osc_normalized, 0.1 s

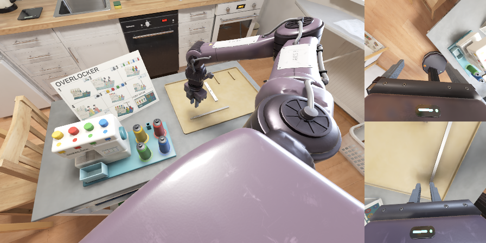R 417 -444 107, 0 -5 -100, -100 6 0, 23. L 466 383 397, -4 0 -100, 29 -96 -1, 110. Base. Head -44 57. Camera 105 -49 709, 38 -38 -84, -70 -72 0

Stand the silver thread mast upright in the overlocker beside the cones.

[-0.069, -0.076, -0.046, 0.017, 0.001, -0.117, 0.58, 0.000, 0.000, 0.000, 0.000, 0.000, 0.000, -1.00, 0.000, 0.000, 0.000, 0.000, 0.000]
